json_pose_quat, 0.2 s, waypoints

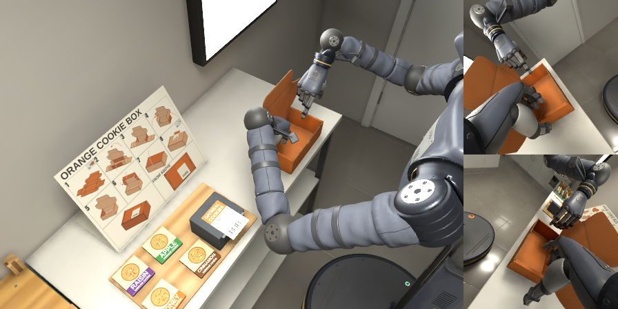R 483 -241 969, 0 0 -100, 6 100 0, 71, tips 15 -12 123, 15 105 124, 6 44 74, -10 40 66, -21 39 60. L 496 -27 966, -1 0 -100, 5 100 0, 39, tips 15 -18 125, 21 -77 126, 4 -68 123, -12 -71 121, -27 -74 109. Base. Camera 156 757 1962, 35 -53 -78, -85 -53 -2
{"right": {"position": [0.483, -0.241, 0.969], "rotation": [0.001, -0.030, -1.000, -0.002], "gripper": 0.071, "thumb": [0.015, -0.012, 0.123], "index": [0.015, 0.105, 0.124], "middle": [0.006, 0.044, 0.074], "ring": [-0.010, 0.040, 0.066], "little": [-0.021, 0.039, 0.060]}, "left": {"position": [0.496, -0.027, 0.966], "rotation": [0.006, -0.023, -1.000, 0.001], "gripper": 0.039, "thumb": [0.015, -0.018, 0.125], "index": [0.021, -0.077, 0.126], "middle": [0.004, -0.068, 0.123], "ring": [-0.012, -0.071, 0.121], "little": [-0.027, -0.074, 0.109]}, "base": [0.000, 0.000, 0.000]}

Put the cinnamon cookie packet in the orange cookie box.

{"right": {"index": [0.015, 0.106, 0.123], "middle": [0.006, 0.044, 0.075], "ring": [-0.010, 0.040, 0.067], "little": [-0.022, 0.039, 0.060]}, "left": {"gripper": 0.063, "thumb": [0.015, 0.009, 0.124], "index": [0.015, -0.103, 0.124], "middle": [0.006, -0.044, 0.084], "ring": [-0.010, -0.040, 0.081], "little": [-0.021, -0.042, 0.083]}}
